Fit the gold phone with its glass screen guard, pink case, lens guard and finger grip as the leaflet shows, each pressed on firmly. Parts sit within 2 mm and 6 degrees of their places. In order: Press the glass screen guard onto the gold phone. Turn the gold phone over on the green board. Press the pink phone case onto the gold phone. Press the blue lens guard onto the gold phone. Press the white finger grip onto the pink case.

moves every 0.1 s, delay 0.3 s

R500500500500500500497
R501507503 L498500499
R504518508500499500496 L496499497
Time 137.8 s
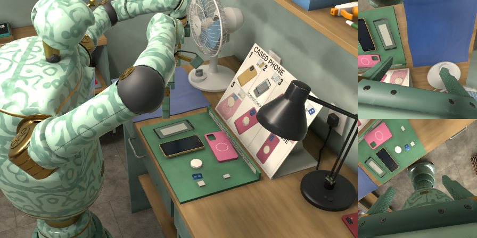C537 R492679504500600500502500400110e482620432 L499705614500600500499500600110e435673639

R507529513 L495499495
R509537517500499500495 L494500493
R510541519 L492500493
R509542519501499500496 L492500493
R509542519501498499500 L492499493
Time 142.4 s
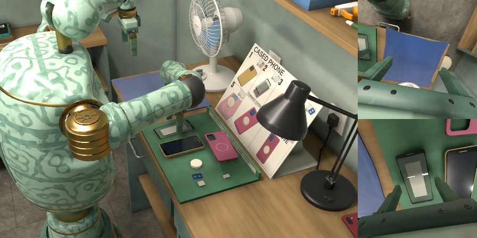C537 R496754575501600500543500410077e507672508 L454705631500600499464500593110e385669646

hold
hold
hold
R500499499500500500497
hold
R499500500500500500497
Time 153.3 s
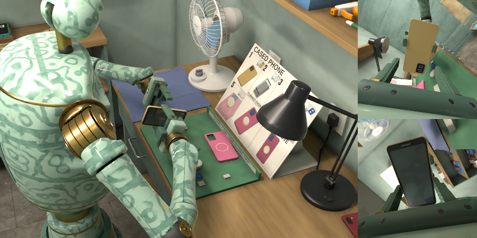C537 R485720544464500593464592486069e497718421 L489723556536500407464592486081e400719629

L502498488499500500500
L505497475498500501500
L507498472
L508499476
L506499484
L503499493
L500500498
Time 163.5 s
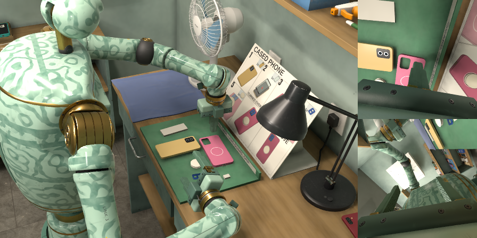C537 R508720485464500593464592486084e461727407 L530749561499600500596500529000e471692602

L504499461500499500540
L503502465499500500540
L501502479499500499532
L500500493
hold
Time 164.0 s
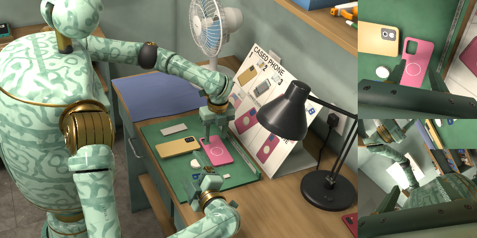C537 R508720485464500593464592486084e461727407 L532749547500600500595500530066e474692594

L500499500500500500500
hold
hold
L499508500
L500516500500499501500
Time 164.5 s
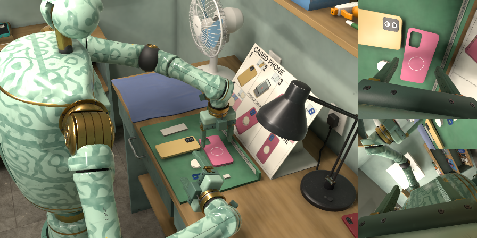C537 R508720485464500593464592486084e461727407 L532749544500600500595500530084e475692590

L500518500
L500515500
L499511500
L499506500
L500502500
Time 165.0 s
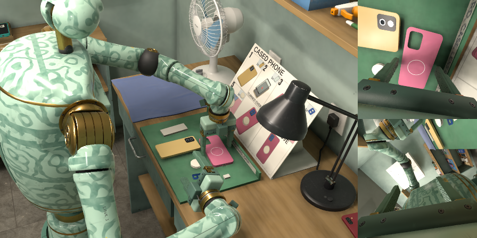C537 R508720485464500593464592486084e461727407 L532756544499600500595501531084e475695588

hold
hold
L499499500501500500460
L499499500501500500460
L500500500500500500460
L500500500500500500490
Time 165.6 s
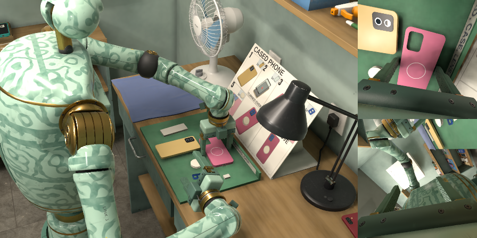C537 R508720485464500593464592486084e461727407 L532758544500600500595501531084e474696587

L500498500500500500490
L499491500500500500490
L497483500499502500500
L491479501499508500500
L484480502500515499500
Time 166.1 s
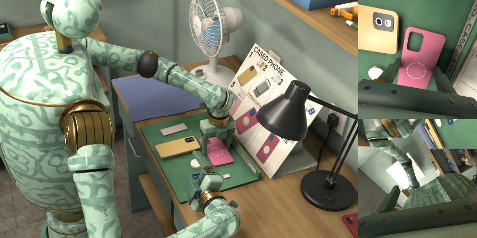C537 R508720485464500593464592486084e461727407 L532758544499600500595500531073e474696587

L481487502499521499500
L481493502499525500500
L481497502499527500500
L481499502499527500500
L480499503499527500500
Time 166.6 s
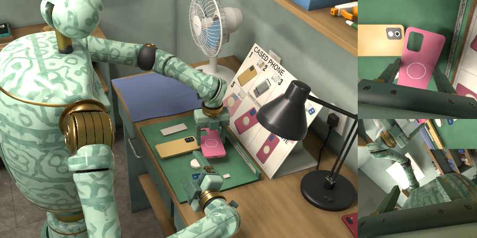C537 R508720485464500593464592486084e461727407 L526749545501600499599499510073e473694595

L480499502499526499500
L480500502499527499500
L480500502499526500500
L480500502499526500500
L480500502499526499500
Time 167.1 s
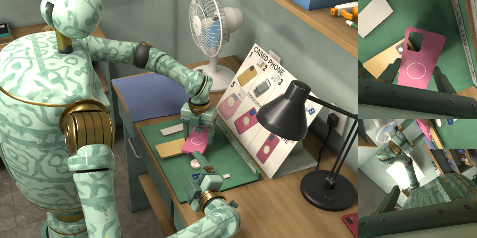C537 R508720485464500593464592486084e461727407 L515748546502600496591497459073e468697604

L480501502499526499500e489511509
L481503502499526500500
L484507501499521500500
L488509501499516500500
L493506501500508500500
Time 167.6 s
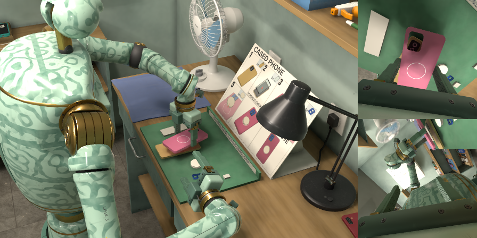C537 R508720485464500593464592486084e461727407 L504748547501600494559494419073e462701610

L498502501500502500500
hold
L500499500500500500500
L500500499
L500503499500500499500
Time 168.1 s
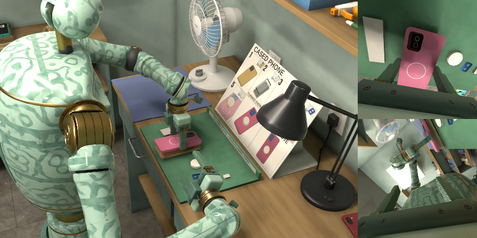C537 R508720485464500593464592486084e461727407 L499751548500600492537493407073e459705612

L500505500500499499500
L500505500
L500505500
L499503498
L498501497
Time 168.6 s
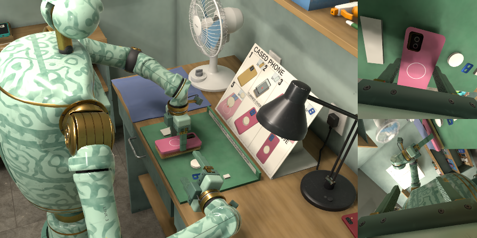C537 R508720485464500593464592486084e461727407 L499753548500600492538493408073e458706611

L498500497
L499500498500500499500
L499501498500500498500
L499501499501500497500
L499501499503500498500
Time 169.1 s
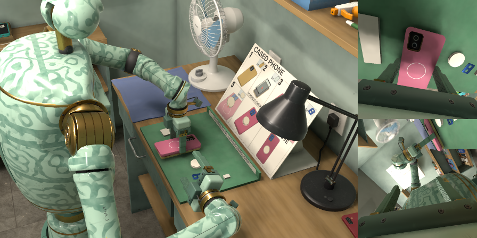C537 R508720485464500593464592486084e461727407 L499754547501600492538493408073e458707611

L499501499504500500500
L500501499504500502500
L500501499504500502500
L500502500
L499504500
